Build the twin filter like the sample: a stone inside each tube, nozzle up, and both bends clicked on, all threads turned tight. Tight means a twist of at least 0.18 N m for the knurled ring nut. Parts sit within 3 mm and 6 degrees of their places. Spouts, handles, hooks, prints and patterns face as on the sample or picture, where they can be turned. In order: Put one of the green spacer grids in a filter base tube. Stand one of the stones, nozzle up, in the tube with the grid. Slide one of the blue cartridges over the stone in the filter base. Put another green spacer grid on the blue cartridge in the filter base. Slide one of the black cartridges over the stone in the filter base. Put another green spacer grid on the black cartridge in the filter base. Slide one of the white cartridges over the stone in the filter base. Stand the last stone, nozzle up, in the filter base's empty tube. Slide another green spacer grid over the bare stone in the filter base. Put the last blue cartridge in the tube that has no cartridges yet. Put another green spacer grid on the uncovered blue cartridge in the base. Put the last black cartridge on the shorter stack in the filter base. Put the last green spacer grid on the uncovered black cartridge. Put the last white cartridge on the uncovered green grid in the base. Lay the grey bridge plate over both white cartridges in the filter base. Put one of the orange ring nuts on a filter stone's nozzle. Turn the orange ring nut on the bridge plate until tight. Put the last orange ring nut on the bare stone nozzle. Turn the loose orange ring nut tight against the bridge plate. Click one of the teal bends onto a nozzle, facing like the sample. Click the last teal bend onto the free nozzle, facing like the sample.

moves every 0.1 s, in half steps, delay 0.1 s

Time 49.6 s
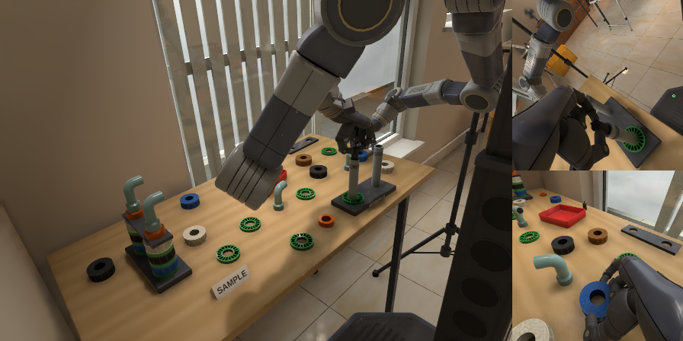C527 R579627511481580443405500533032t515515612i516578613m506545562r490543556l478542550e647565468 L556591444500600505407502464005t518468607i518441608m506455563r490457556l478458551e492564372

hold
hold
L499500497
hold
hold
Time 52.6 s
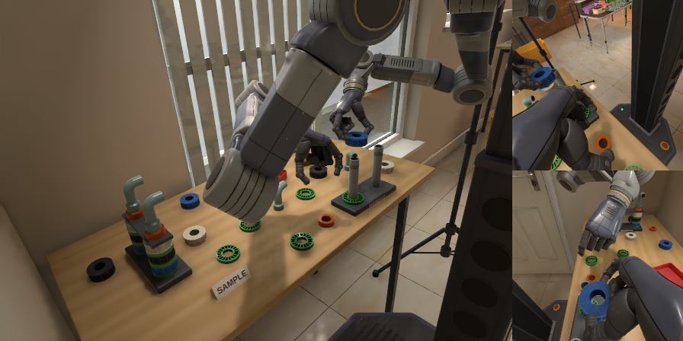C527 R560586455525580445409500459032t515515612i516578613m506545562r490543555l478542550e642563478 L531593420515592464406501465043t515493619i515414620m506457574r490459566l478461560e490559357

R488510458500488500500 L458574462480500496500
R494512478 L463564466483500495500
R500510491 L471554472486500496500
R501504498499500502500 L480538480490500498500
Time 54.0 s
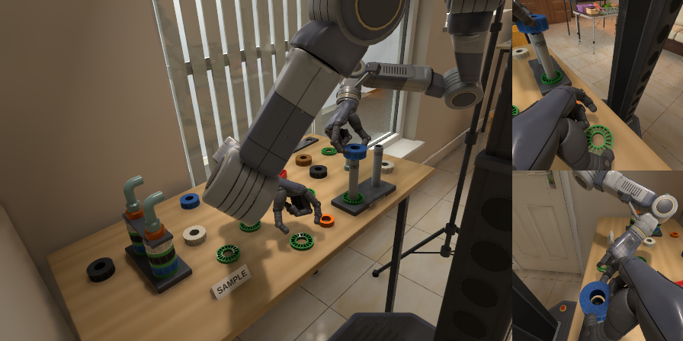C527 R556589443531580448414500449032t515515612i516578613m506545562r490543555l478542550e637565478 L517618407521580444406500465043t515493619i515414620m506457574r490459566l478461560e490559357

hold
L503498499
L503500499
R502500496501500498500 L503512499
R502502496502500496500 L501526498
R501506498502500496500 L501540498
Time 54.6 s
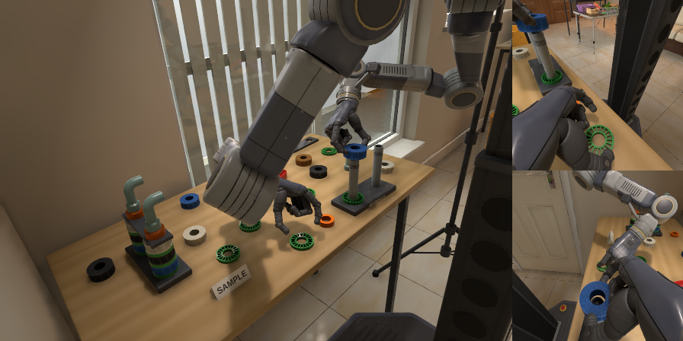C527 R556589443531580449414501449032t515515612i516578613m506545562r490543555l478542550e636565478 L517619407521580444406500465043t515493619i515414620m506457574r490459566l478461560e490559357

R501508498502500495500 L503546499
R501510498 L502534501
R503510499 L500518500500500500500t500498498i500504494
R503508499 L501514498t500494492i500505492
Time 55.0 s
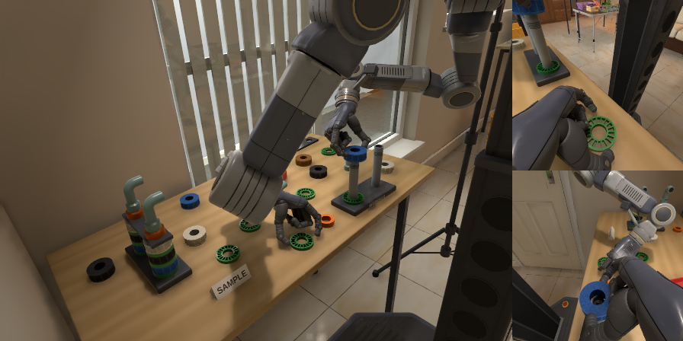C527 R556591443534579450414504449032t515515612i516578613m506545562r490543556l478542550e635565478 L517628407521580444406500465043t515493619i515414620m506457574r490459566l478461560e492561360

R503506499 L503514499i500504492
R503504499t501507499i501493497 L503510499t499495493i500504493
Lt500495494i501504495
Lt499498500i500502500r500500499l501500499
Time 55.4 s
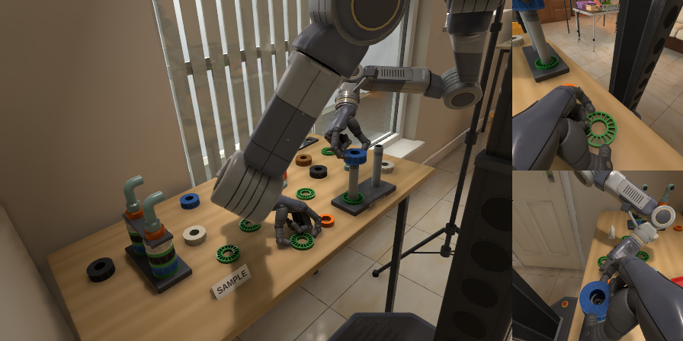C527 R556593442534579450414504449032t515515612i516578612m506545562r490543555l478542550e636565478 L517630407521580444406500465034t516488611i515420611m506457574r490459566l478461560e492562361

Lt500495501i500504501m500500498r500500497l501499498
Lt500493502i501508501m500500497l501500497
Lt500492500i501508499m500500497r500500497l501500497
Lt500492499i501508498m500500497r500500497l501500497
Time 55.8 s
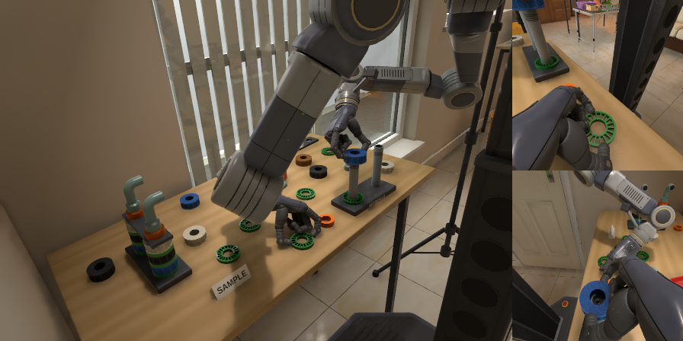C527 R556593442534579450414504449032t516515612i516578612m506545562r490543555l478542550e636565478 L517630407521580444406500465031t516486611i515421611m506457572r490459564l479461558e492562361

Lm500500497r500500497
Lm500500497r500500497l500500498
Lm500500497r500500497l500500498
R501500498
R501504498 Lm500500497r500499497l500499498
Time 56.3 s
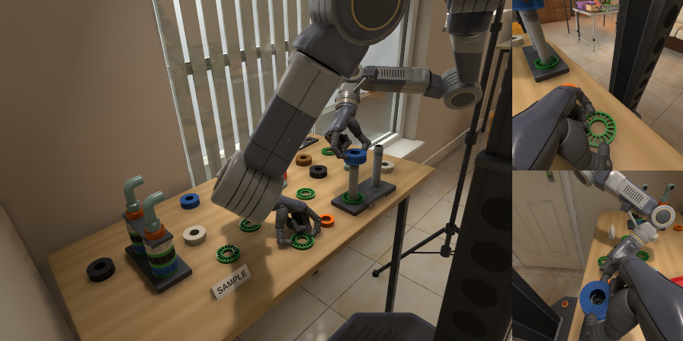C527 R556593442534579450414504449032t516515612i516578612m506545562r490543555l478542550e636565478 L517630407521580444406500465031t516485611i515422611m506457568r490460560l479461554e492562361

R503512499
R503526499 Lm500500497l500499498
R503538499
R502550501 Lm500499498r500499499l500499499
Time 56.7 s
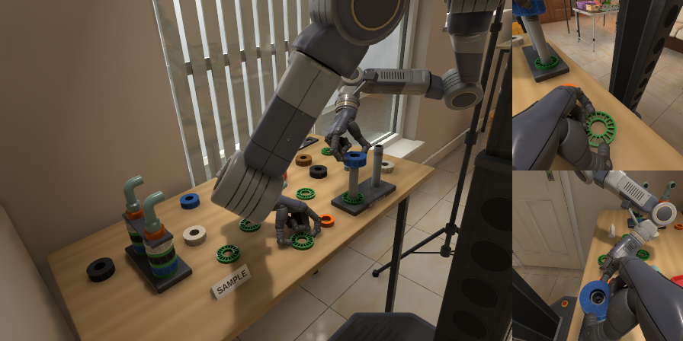C527 R557596442534579450414504449032t516515612i516578611m506545562r490543556l478542550e636566477 L517630407521580444406500465031t516485611i515422611m506457565r490459557l479460552e492562361

R500560500
R500564500 L503496499
R503564499 L502492501m500499500r499499499l500499500
R503558499 L504482502
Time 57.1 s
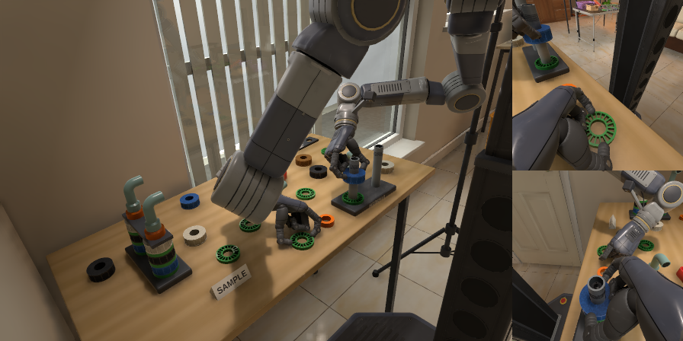C527 R556609442534579449414504448032t516515612i516578611m506545562r490543555l478542550e636567474 L517630407521580444406500465031t516485611i515422611m506456563r490458557l478459551e492562361

R502548501t500505499i500494498 L508470506500498500500
R503532499t500502500i500498500 L519456513500494500500e494494493
R503516499t500499501i500501501 L527444523500492500500
R502506501t500498504i500502504 L540434533500490500500
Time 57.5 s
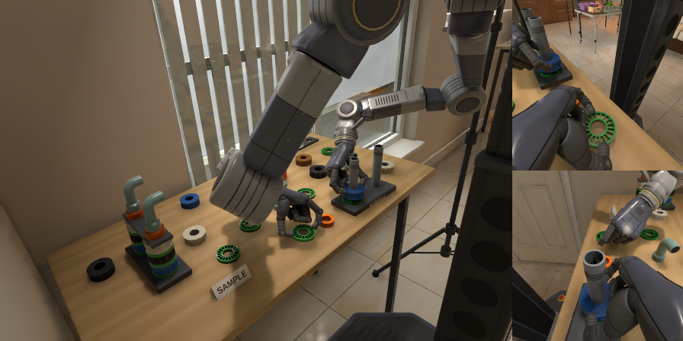C527 R557620442534579450414504448032t516515612i515579611m506545562r490543556l478542550e635568472 L519624409522580444407500463032t515485611i515422611m506455563r489457556l478458551e492561359

R500500500t500497505i500503506 L549426542500486500500
R498490504t500496507i500503507 L554424546500484500500
R493480510t500498504i500503505m500499502r500499502l500499501 L557426549498484499500
R488472523t500498502i500503503m500499506r500498504l500499503 L557426549498484499500
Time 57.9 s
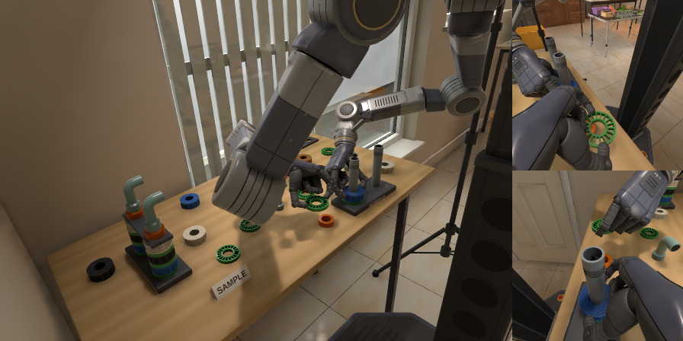C527 R556620443534579450414504449038t516511617i515583618m506545562r490543555l478542550e635568472 L529608418527580447411500454032t515485611i515422611m506455563r489457556l478458551e493562360

R482468536t500498500i500502501r500496505l501498506 L557428549500484500500e497504531
R477470553t499497500i500502500m500500506r500498506l500499504 L559436550501484498500e496504538
R474476569499500502500m500500506 L561448551501484498500
R473488582l500500502e465476554 L561470551500484500500
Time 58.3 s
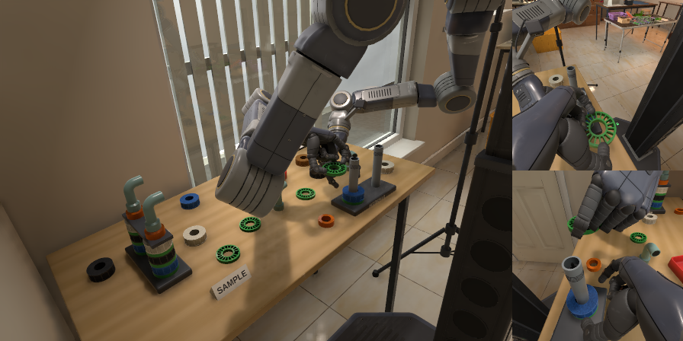C527 R552613451534579450414504449042t516508620i515586620m506544568r490540561l478540555e631567478 L542592429534580450417500444032t515485611i515422611m506455563r489457556l478458551e493563367

R472500593499500502500m500499504r500500502e462470557 L558490547500486500500
R472506597498502504500r500500502e454468554 L547508538500490500500
R473508595r500500502l501500502 L534518528500492500500
R474508585501500503500r500500502 L518518514t502492499
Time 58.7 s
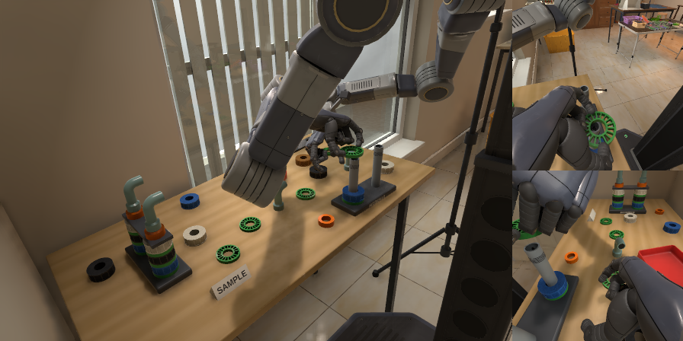C527 R546613471533579449414502449043t515507620i515587620m506543574r490540564l478540557e622561490 L554589440538580453423499436032t515485611i515422611m506455563r489457556l478458551e494565376

R478506569501500503500 L507512503
R485502548501500503500l500499501 L501506498
R492500529 L502502496
R496500514 L502500496
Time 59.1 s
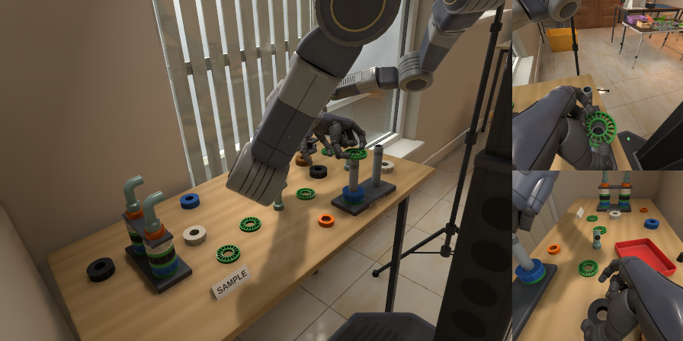C527 R540614487531580448414500449043t515507620i515587620m506543574r490540566l479540559e612555496 L557592443539580454424499435032t517485611i515422611m506455563r489457556l478458551e496566378

hold
hold
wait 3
L499500497
hold
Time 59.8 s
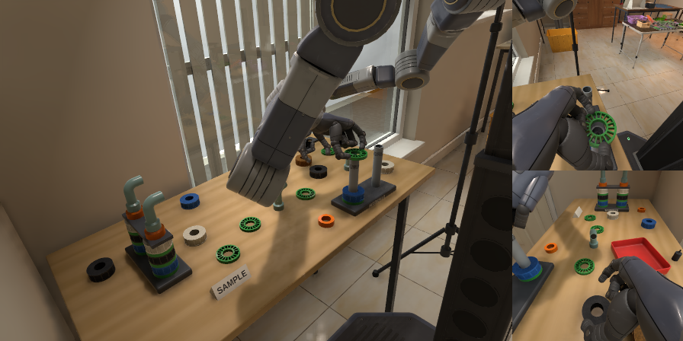C527 R540614489531580449414500449043t515507620i515587620m506543574r490540566l478539559e610554497 L557592442539580454424500435032t517485611i515422611m506455563r489457556l478458551e496566377

hold
hold
R503516499 Lt500490498i501509497
R503532499 L499502497
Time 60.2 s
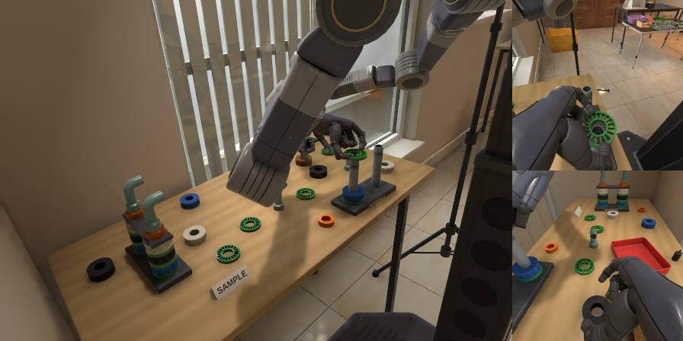C527 R540614490531580449414500449043t515507620i515587620m506543574r490540566l478539559e610554497 L556592442539580454424500435032t517485611i515422610m506455563r489457556l478458551e496566377

R501546498 L497504497
R501554498 L496506498
R502540496 L498510499
R501520498 L501512498
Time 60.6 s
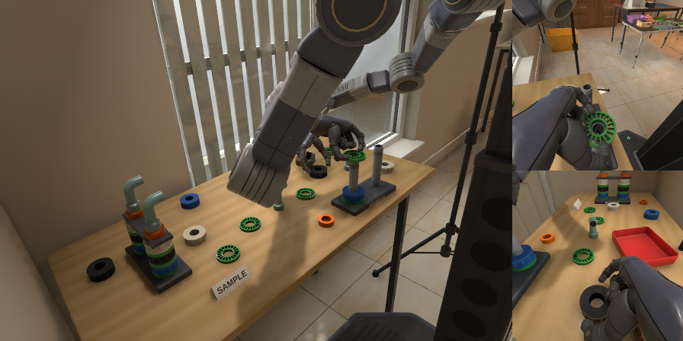C527 R540625489531580448414500449043t515507620i515587620m506543574r490540566l478539559e605556495 L556593442539580454424500435031t516485611i516422610m506455563r489457556l478458551e496566377

R501508498 L502510496
L501506498
L501502498
hold
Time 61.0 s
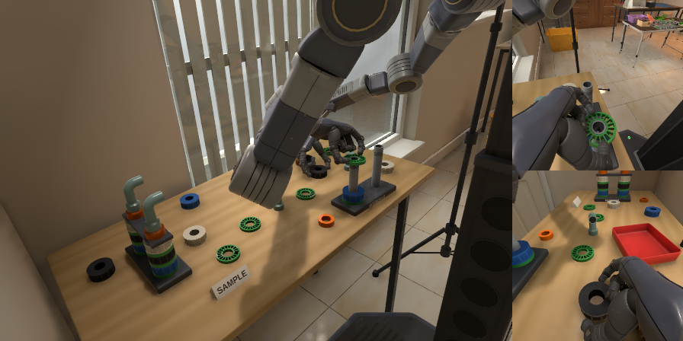C527 R540627489531580448414500449043t515507620i515587620m506543574r490540566l478539559e604556495 L556595442539580454424500435030t516484610i516422610m506455563r489457556l478458551e497566376

Rt500502497i500496494
Rt501510488i501490487
Rt501508495i500497500
Rt500506498i500496501m500500498r500501498l501501498
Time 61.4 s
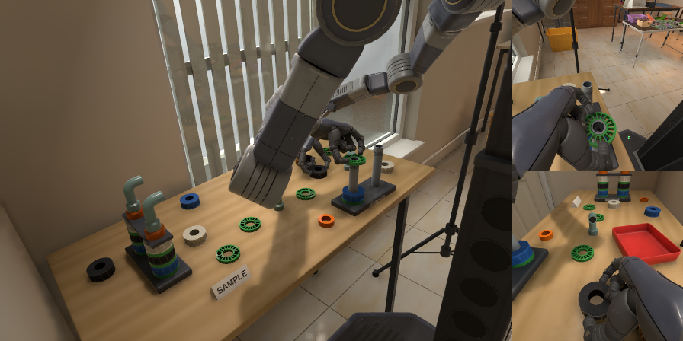C527 R540627489531580449414500449036t515511616i515581614m506543574r490540566l478539559e604556495 L556595442539580454424500435030t516484610i516422610m506455563r489457556l478458551e497566376

Rt500507502i501492502m500500497r500500497
Rt500509499i501488496m500500497l501501497
Ri501490497m500500497r500500497 L501500498
Rt501510498m500500497r500500497l500500498
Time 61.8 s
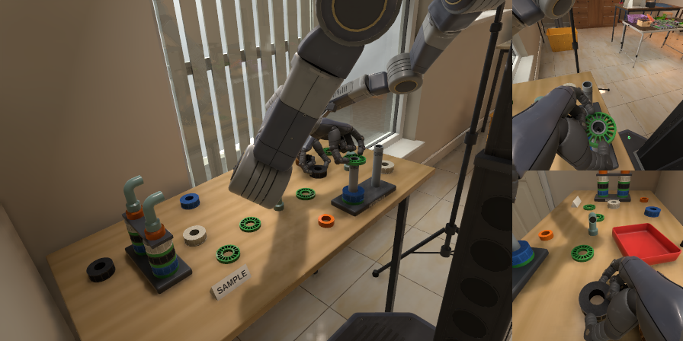C527 R540627489531580449414500449031t515515614i515579615m506543572r490540564l479540557e604556495 L556595442539580454424500435030t516484610i516422610m506455563r489457556l478458551e497566376

Rt501510498i501492498m500500497r500500497l500500498
Rm500500497r500500497l500500498
Rm500500497l500501498
Ri501491497m500500497r500501497l500501498
hold
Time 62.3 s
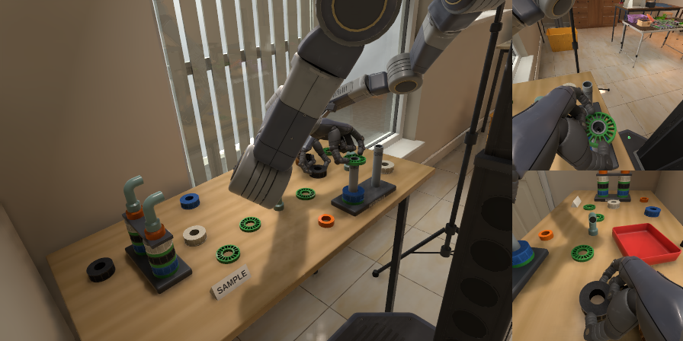C527 R540627489531580449414500449030t516516613i515579615m506543567r490540559l479541554e604556495 L556595442539580454424500435030t516484610i516422610m506455563r489457556l478458551e497566376

Rt500509498m500500497r500501498l500501498
hold
hold
Rt501509498m500501499r499501499 L501504498
L501514498
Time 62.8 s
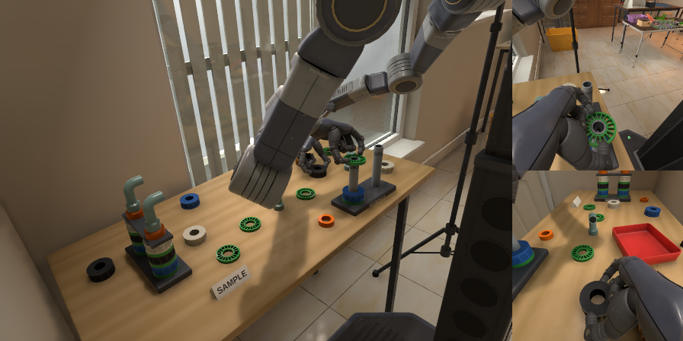C527 R540627489531580449414500449030t515516613i515579614m506543563r490541557l478542551e604556495 L556596442539580454424500435030t516484610i516422610m506455563r489457556l478458551e497566376

L502528496
Rt500509498m500501500r500501499 L501542498
L501556498
L501564498e510506498
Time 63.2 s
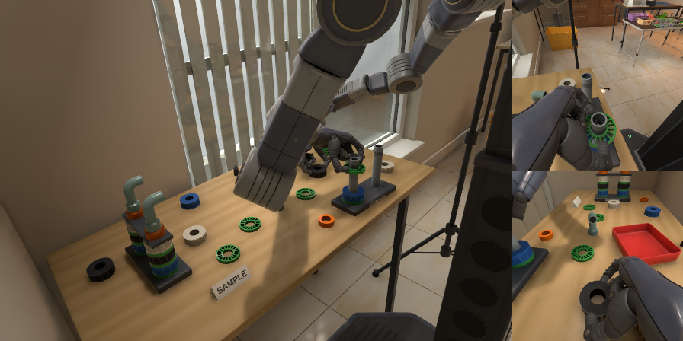C527 R540627489531580449414500449031t516516612i515579614m506545563r490542556l478542551e604556495 L556603442539580454424500435030t516484610i516423610m506455563r489457556l478458551e499568376

L501562498e507504499
L501554498t500494498i501507498
L501536498t500498500i500502500
L501518498t500501501i500499501
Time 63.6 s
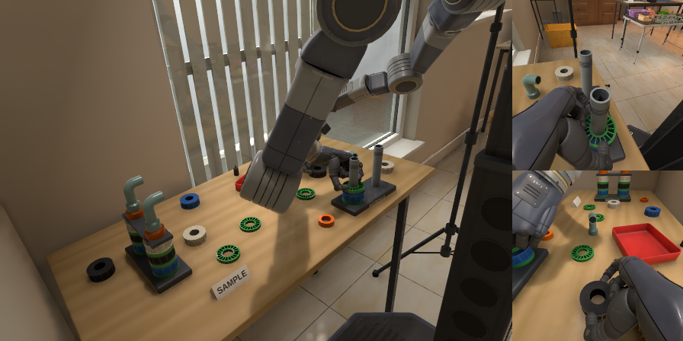C527 R540627489531580449414500449031t515516612i515579614m506545563r490543556l478542551e604556495 L556616442539579454424500435030t516484610i516423610m506455563r489457556l478458551e502569375

Lt500502504i500498504
Lt499504506i499496506
R501498498 L497492503t499504508i500496508
L492484508t498505507i500494508m500501505r500500503l501502503
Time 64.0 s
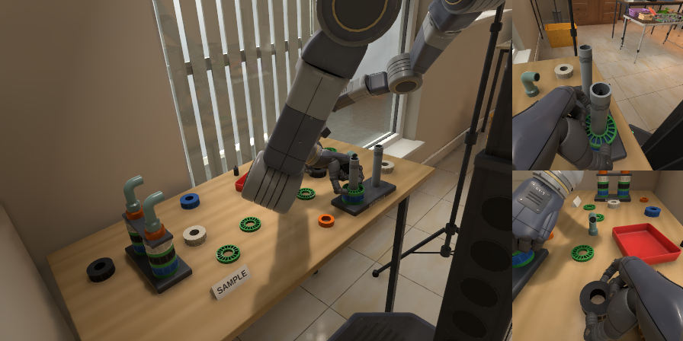C527 R540627489531580449414500449031t515516612i515579614m506545563r490543556l478542551e604556495 L556617442539580454424500435035t516487615i515419615m506455563r489457556l478458551e502569375

L482472512t499505503i500495504m500500506r500501504l500501503
R501496498 L470462513m500500506r501502507l500501504
R502490496 L457460507m500500506r500501504l500501502
R502480495e511494509 L441462500m500501505r500499504l501502504
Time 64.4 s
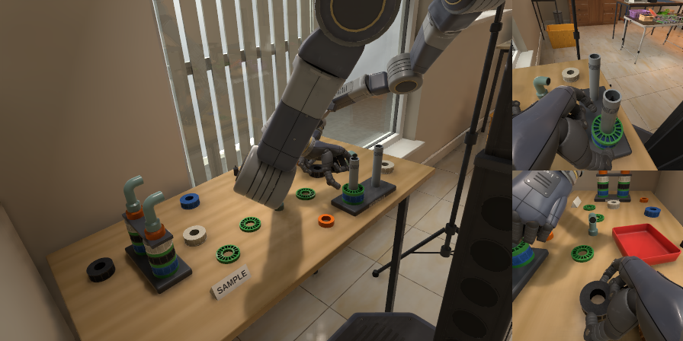C527 R540627489531580449414500449031t515516612i515579614m506545563r490543556l478542551e604556495 L552612445539580454424500435042t515492620i515414620m506455569r490459560l478459554e499568377

R504466486500498500500 L424468488m500501504r500500502l501501504
R509452475500494500500 L416474478r500500502e470480480
R514442458500490500500 L409480473e468480477
R518432445500488500500 L406486470500500500500r500501501e470480478
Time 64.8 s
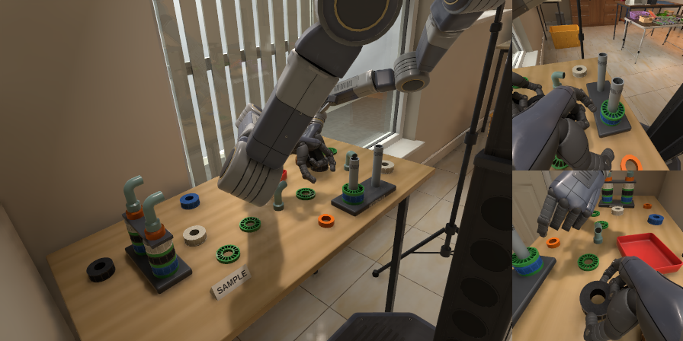C527 R541618486533580450416500446031t515516612i515579614m506545563r490543556l478542551e609556496 L533604443539580454425500434043t515493619i515413620m506456574r490459565l479461559e493564375

R523428434498486499500 L405492467r500501501l500500501e473478482
R525428428498484499500 L405494467e473476486
R524428425499482502500 L406496470r500500501e471474492
R524428425499482502500 L406500470e470474498
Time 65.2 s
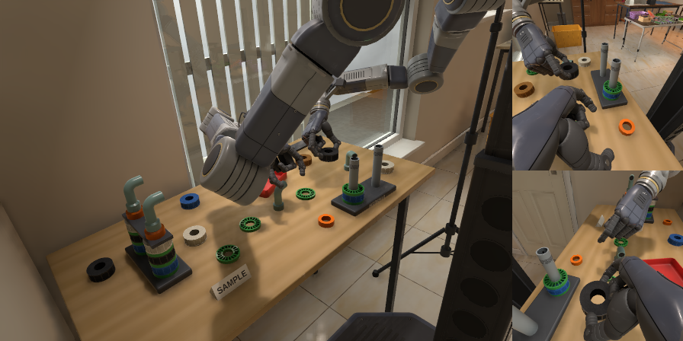C527 R546603471538580454423500437031t515516612i515579614m506545563r490543556l478542551e618557494 L512602436540580455425500434043t515493619i515413620m506456574r490460566l478461560e487559370

R527434424498484499500 L408504470e471474500
R528444421498484499500 L414510473e473474506
R528460423498484499500 L429522477
R525476428498486499500 L449538482
